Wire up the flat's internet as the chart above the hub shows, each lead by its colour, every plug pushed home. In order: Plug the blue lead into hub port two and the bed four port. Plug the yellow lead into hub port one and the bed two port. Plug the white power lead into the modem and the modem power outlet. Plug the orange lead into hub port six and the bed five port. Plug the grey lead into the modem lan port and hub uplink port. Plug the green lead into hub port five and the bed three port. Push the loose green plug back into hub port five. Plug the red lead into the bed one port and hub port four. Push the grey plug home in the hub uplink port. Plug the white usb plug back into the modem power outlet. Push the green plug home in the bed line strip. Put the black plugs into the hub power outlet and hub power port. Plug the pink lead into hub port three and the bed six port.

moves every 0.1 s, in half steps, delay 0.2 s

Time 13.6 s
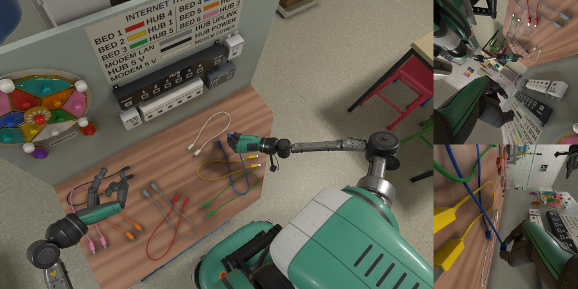C566 R539760371447554566415475453000t515536624i516558626m506544566r490540558l479540553e664712342 L449678304504502600411454505017t515476624i515431625m506456575r490460566l479461559e463697194

R503474504495484521500t504527488i505473487m500501498r500501499
R503464506494478527500t504530486i505471485l500501499
R505452509489472536500i505470485r499501499
R506444511486468541500r499501499e481572468
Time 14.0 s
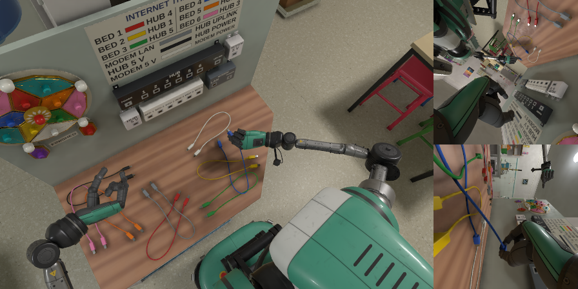C566 R538754371430547554428460443000t515536624i516557626m506545563r490541557l478541551e667724335 L449678304504502600411454505017t515476624i515431625m506456575r490460566l479461559e463697194

R502442512484466543500t505529487r499502499e465562483
R500442512480464543500
R500440510480464543500
R497442509478464540500
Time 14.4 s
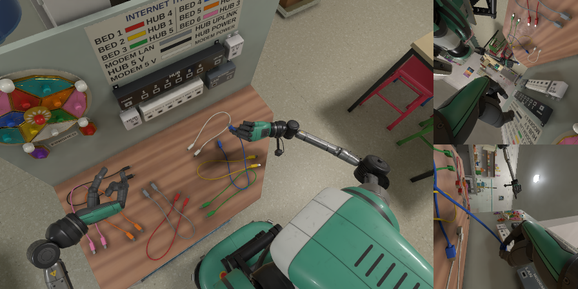C566 R538742373409528530459436435000t515536624i516557626m506545563r490543556l478542551e661736331 L449678304504502600411454505017t515476624i515431625m506456575r490460566l479461559e463697194

R495444509477464538500
R495444509475464536500i506471486
R495444509473464536500t505528488i506472487
R493444507471464535500t505529487i506471486
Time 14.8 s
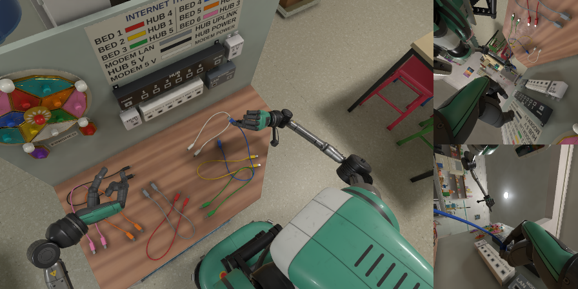C566 R537729374400504502496419442000t515536624i516557626m506545563r489543556l478542551e647742335 L449678304504503600411454505017t515476624i515431625m506456575r490460566l479461559e463697194

R493446507471466533500t505528488i506472486
R493444507469468533500t505529487i506470485
R493442507466470531500t504525489i505474488
R491430505473478524500t504524490i505476489
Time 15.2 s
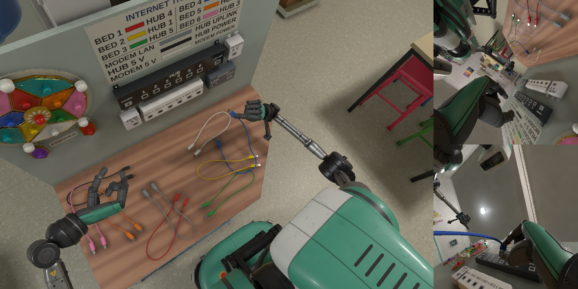C566 R536716374405477480529411464000t515536624i516557626m506545563r489543556l478542551e631745338 L449678304504503600411454505017t515476624i515431625m506456575r490460566l479461559e463697193

R491414505486490512500t503519493i503480492m500500499
R493402505t503514495i503485494
R495398505
R495400505t503517494i503483493
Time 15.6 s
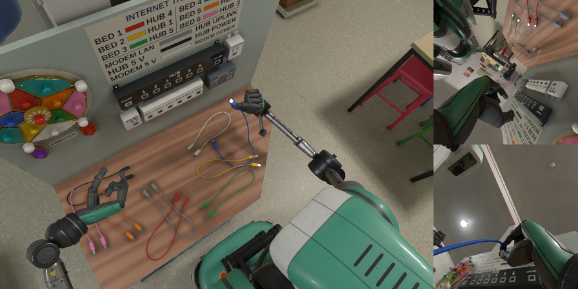C566 R534699376411464474542412479000t515536624i516558626m507545562r489543556l478542551e625743340 L448678304504502600411454505017t515476624i515431625m506456575r490460566l479461559e463697194

R493402505t502515495i502485494
R493402505t502517495i502483494
R495400505t502516495i502485495m500500501
R497400505t503517494i503483494
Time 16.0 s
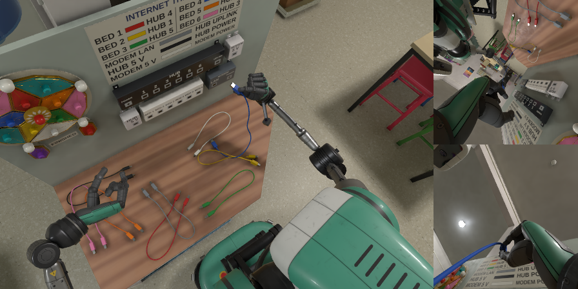C566 R533678377410464474542412479001t515535624i516557626m507545562r489543556l478542551e624737344 L449678304504502600411454505017t515476624i515431625m506456575r490460566l479461559e463697194

R496400503t503515495i503484494
R496404503
R496408503
R498414502
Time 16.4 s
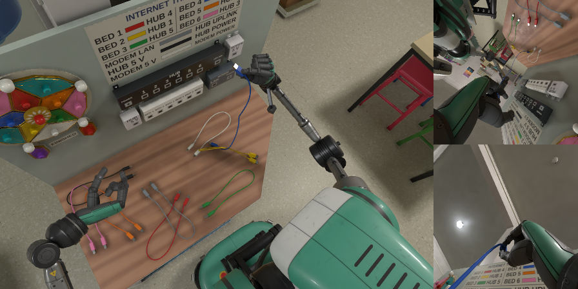C566 R532658378410464474542412479000t515536625i516558626m507545563r489543556l478542551e621729349 L449678304504502600411454505017t515476624i515431625m506456575r490460566l479461559e463697194

R500418500t503518493i503481492
R500424500t503522492i503479491
R498430500t504525490i504476489
R498438500t504527488i503474487
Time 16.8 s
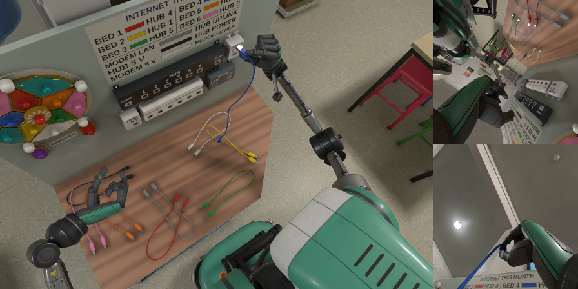C566 R531640378410464474542412479000t515536624i517557626m507545563r489543556l478542551e617720353 L449678304504502600411454505017t515476624i515431625m506456575r490460566l479461559e463697194

R500446500t505528488i503472487
R502452498t505520492i503481492m500500499
R502458498t504515495i501486495
R498474484
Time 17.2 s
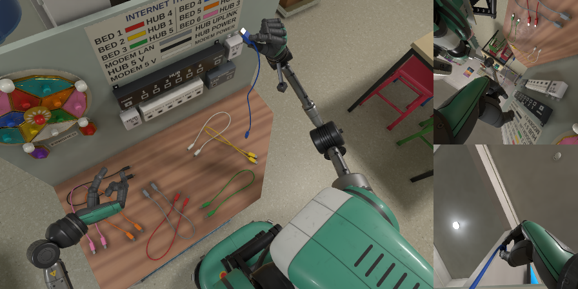C566 R531628378410464474542412479000t514536624i517557626m507545563r489543556l478542551e615713354 L449678304504502600411454505017t515476624i515431625m506456575r490460566l479461559e463697194

R493492465t504515495
R490502445
R487506429
R484506420500498500500
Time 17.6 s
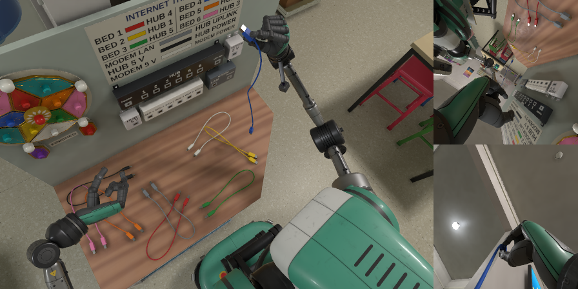C566 R530625372410464475542412479001t515536625i516558626m507545562r489543556l478542551e615714354 L449678304504503600411454505017t515476624i515431625m506456575r490460566l479461559e463697194

R483508416
R483508416
R484508418
R484506423
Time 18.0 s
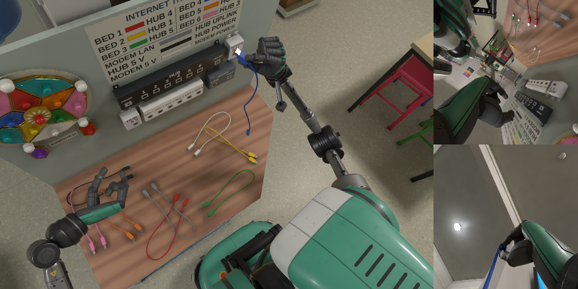C566 R526627354410464474542412479001t515536625i516558626m507545562r489543556l478542551e615721352 L449678304504503600411454505017t515476624i515431625m506456575r490460566l479461559e463697194

R486506431
R491504453
R497502480
hold
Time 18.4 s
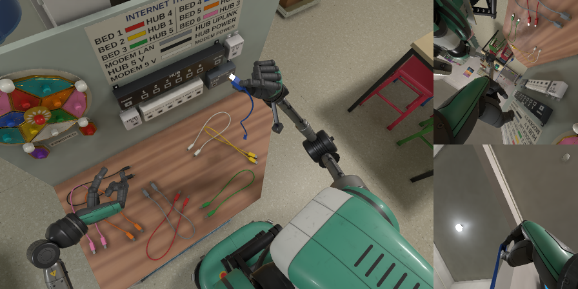C566 R523628341410464474542412479001t515536625i516558626m507545562r489543556l478542551e612726350 L449678304504502600411454505017t515476624i515431625m506456575r490460566l479461559e463697194

hold
hold
hold
hold
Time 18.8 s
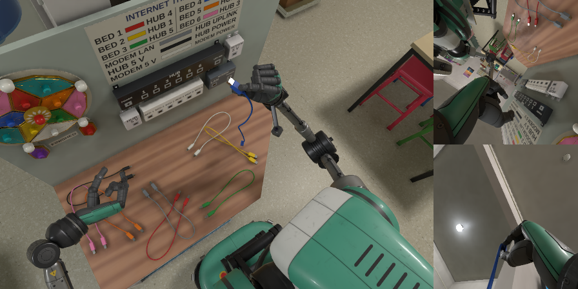C566 R523629340411464474542412479001t515536625i516558626m507545562r489543556l478542551e612726350 L449678304504503600411454505017t515476624i515431625m506456575r490460566l479461559e463697194

hold
R498500484
R496500472t502515495m500500501
R496500476
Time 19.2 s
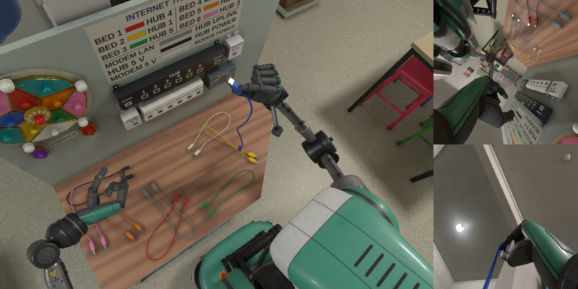C566 R523629339411464474542412479001t515536625i516558626m507545562r489543556l478542551e612726349 L449678304504503600411454505017t515476624i515431625m506456575r490460566l479461559e463697194

hold
hold
R500500500
R500500500
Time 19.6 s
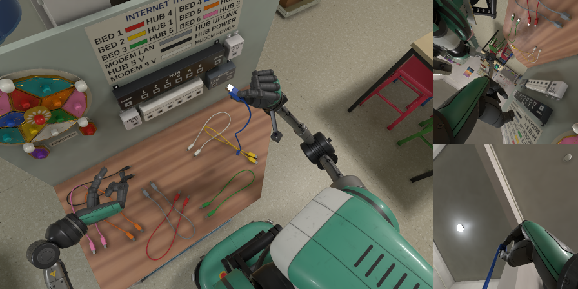C566 R522629336411464474542412479001t515536625i516558626m507545563r489543556l478542551e611727349 L449678304504502600411454505017t515476624i515431625m506456575r490460566l479461559e463697194

hold
hold
hold
hold
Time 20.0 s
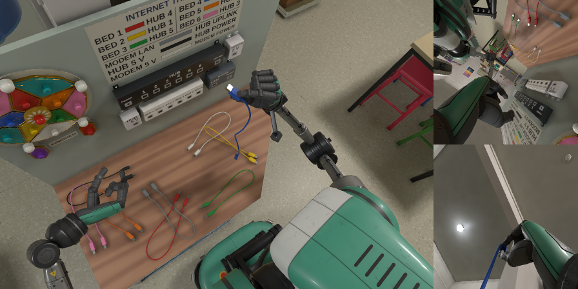C566 R522629336411464474542412479001t515536625i516558626m507545563r489543556l478542551e611727349 L449678304504502600411454505017t515476624i515431625m506456575r490460566l479461559e463697194

hold
hold
hold
hold
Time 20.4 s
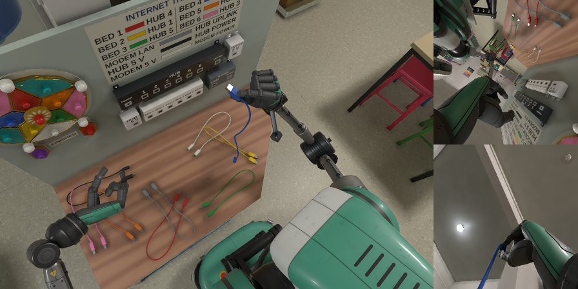C566 R522629336411464474542412479001t515536625i516558626m507545563r489543556l478542551e611727349 L449678304504502600411454505017t515476624i515431625m506456575r490460566l479461559e463697194

hold
hold
hold
hold
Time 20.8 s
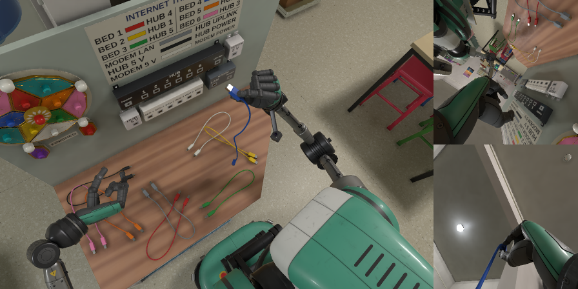C566 R522629336411464474542412479001t515536625i516558626m507545563r489543556l478542551e611727349 L449678304504502600411454505017t515476624i515431625m506456575r490460566l479461559e463697194

hold
hold
hold
hold
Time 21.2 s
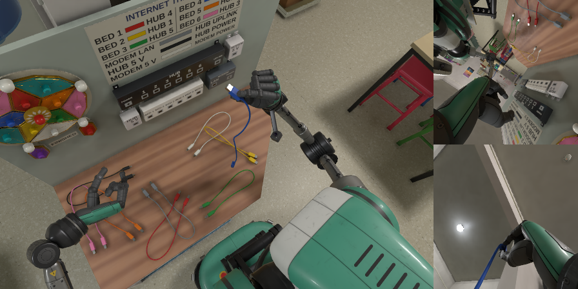C566 R522629336411464474542412479001t515536625i516558626m507545563r489543556l478542551e611727349 L449678304504502600411454505017t515476624i515431625m506456575r490460566l479461559e463697194

hold
hold
Rt501515495
hold
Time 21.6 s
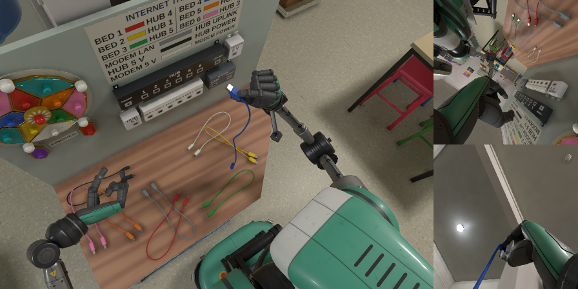C566 R522629336411464474542412479001t515536625i516558626m507545563r489543556l478542551e611727349 L449678304504502600411454505017t515476624i515431625m506456575r490460566l479461559e463697194

hold
hold
hold
hold
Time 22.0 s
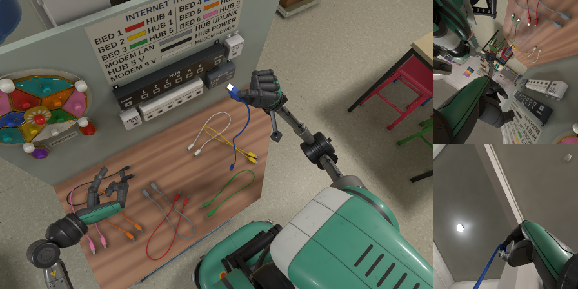C566 R522629336411464474542412479001t514536624i516558626m507545563r489543556l478542551e611727349 L449678304504502600411454505017t515476624i515431625m506456575r490460566l479461559e463697194

hold
hold
hold
hold
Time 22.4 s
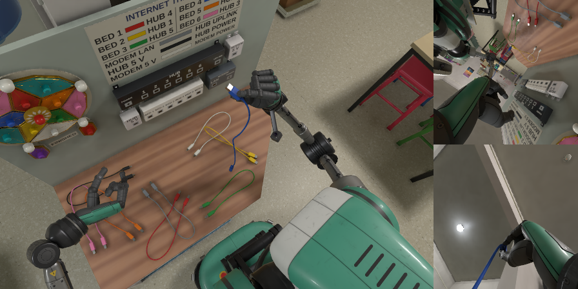C566 R522629336411464474542412479001t514536624i516558626m507545563r489543556l478542551e611727349 L449678304504502600411454505017t515476624i515431625m506456575r490460566l479461559e463697194

hold
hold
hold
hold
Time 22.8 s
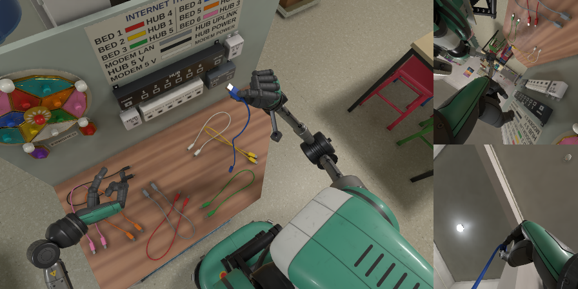C566 R522629336411464474542412479001t514536624i516558626m507545563r489543556l478542551e611727349 L449678304504502600411454505017t515476624i515431625m506456575r490460566l479461559e463697194

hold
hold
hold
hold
